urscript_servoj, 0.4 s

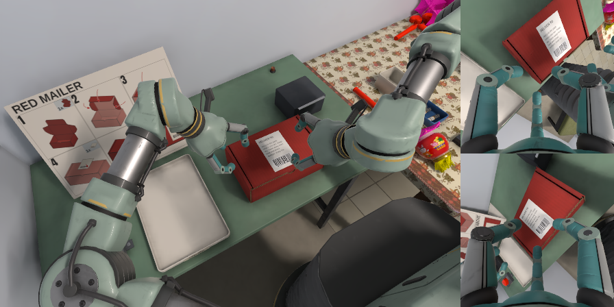R joints 117 8 -92 127 -139 116 81, 424 19 187, 61 -1 -79, -79 2 -61, 59, tips 0 -38 147, 33 19 147, -32 19 147. L joints 105 48 -90 95 -88 97 -77, 495 177 179, -4 -46 -89, -10 -88 46, 55, tips 0 35 147, 30 -18 147, -31 -18 147. Torso joints 240. Base. Camera 163 302 707, 52 -19 -83, -45 -89 -8
servoj([2.0411, 0.1416, -1.6008, 2.2140, -2.4298, 2.0214, 1.4119]) # right
rq_move(149) # right
set_thumb([0.000, -0.038, 0.147]) # right
set_index([0.033, 0.019, 0.147]) # right
set_middle([-0.032, 0.019, 0.147]) # right
servoj([1.8390, 0.8367, -1.5723, 1.6598, -1.5416, 1.7012, -1.3524]) # left
rq_move(157) # left
set_thumb([0.000, 0.035, 0.147]) # left
set_index([0.030, -0.018, 0.147]) # left
set_middle([-0.031, -0.018, 0.147]) # left
set_torso([0.240])
set_base([0.000, 0.000, 0.0000])

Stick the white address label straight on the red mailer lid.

servoj([2.1117, 0.2323, -1.5150, 2.3343, -2.3349, 2.0744, 1.4081]) # right
rq_move(147) # right
set_index([0.033, 0.019, 0.146]) # right
set_middle([-0.033, 0.019, 0.147]) # right
servoj([1.8994, 0.8889, -1.5691, 1.6732, -1.5308, 1.7843, -1.3967]) # left
rq_move(155) # left
set_thumb([0.000, 0.036, 0.147]) # left
set_index([0.031, -0.018, 0.147]) # left
set_middle([-0.031, -0.019, 0.147]) # left
set_base([0.000, 0.000, 0.0004])
